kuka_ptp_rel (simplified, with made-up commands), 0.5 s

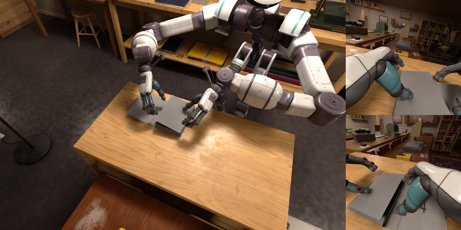R joints 101 52 -54 99 83 -58 33, 829 -159 926, -8 50 -86, 96 28 8, 89, tips 22 3 153, 30 112 155, 6 113 154. L joints 116 39 -85 121 17 -80 133, 807 -6 933, 55 -51 -67, -80 -56 -23, 89, tips 23 -3 154, 30 -113 155, 6 -113 154. Torso joints 281. Base. Camera 1317 305 1685, -49 -38 -78, -60 80 -1

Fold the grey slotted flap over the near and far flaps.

R: PTP_REL {A1 -9.00, A2 12.00, A3 5.23, A4 3.78, A5 -3.14, A6 16.18, A7 10.95}
R: GRIP(89.6)
L: PTP_REL {A1 -0.31, A2 0.03, A3 -0.13, A4 -0.10, A5 -0.43, A6 0.20, A7 0.15}
L: GRIP(91.3)
SET_torso({t1 -1.0})
